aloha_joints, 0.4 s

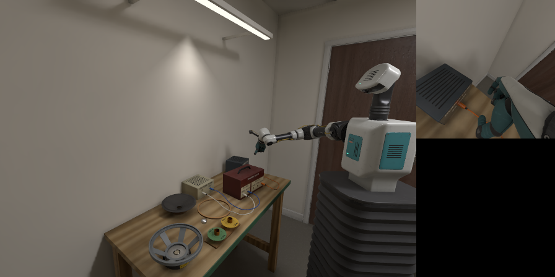R joints -11 78 102 41 -88 132, 376 -638 192, 30 -4 -95, -36 -93 -8, 33, tips 15 14 109, 15 80 111, 6 44 74, -10 41 66, -21 39 60. Torso joints 439. Base. Camera 681 849 646, 5 -98 -22, -100 -5 0
[-0.190, 1.368, 1.772, 0.709, -1.542, 2.306, 0.35, 0.015, 0.014, 0.109, 0.015, 0.080, 0.111, 0.006, 0.044, 0.074, -0.010, 0.041, 0.066, -0.021, 0.039, 0.060, 0.439, 0.000, 0.000, 0.000]

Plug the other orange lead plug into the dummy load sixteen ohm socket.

done
